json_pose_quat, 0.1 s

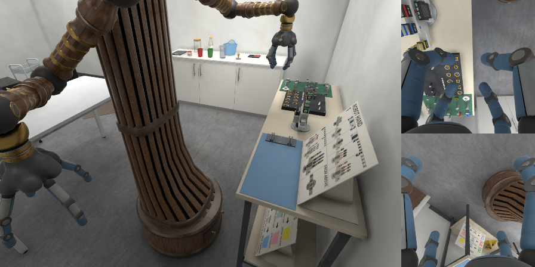R 49 -638 981, 0 0 -100, 0 100 0, 195, tips 0 -110 179, 109 0 179, 0 109 179, -109 0 179. L 462 486 1091, 1 1 -100, -74 -68 -1, 70, tips 0 45 179, 44 0 179, 0 -45 178, -45 0 179. Base. Camera 581 -784 1448, -37 74 -56, 90 43 -3
{"right": {"position": [0.049, -0.638, 0.981], "rotation": [0.001, -0.001, 1.000, -0.001], "gripper": 0.195, "thumb": [0.000, -0.110, 0.179], "index": [0.109, 0.000, 0.179], "middle": [0.000, 0.109, 0.179], "ring": [-0.109, 0.000, 0.179]}, "left": {"position": [0.462, 0.486, 1.091], "rotation": [0.006, -0.915, 0.403, -0.002], "gripper": 0.070, "thumb": [0.000, 0.045, 0.179], "index": [0.044, 0.000, 0.179], "middle": [0.000, -0.045, 0.178], "ring": [-0.045, 0.000, 0.179]}, "base": [0.000, 0.000, 0.000]}

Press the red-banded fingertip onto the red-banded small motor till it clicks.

{"right": {"rotation": [0.000, -0.001, 1.000, -0.001]}, "left": {"position": [0.443, 0.498, 1.076], "rotation": [0.003, -0.915, 0.402, 0.002], "thumb": [0.000, 0.044, 0.179], "ring": [-0.044, 0.000, 0.179]}}
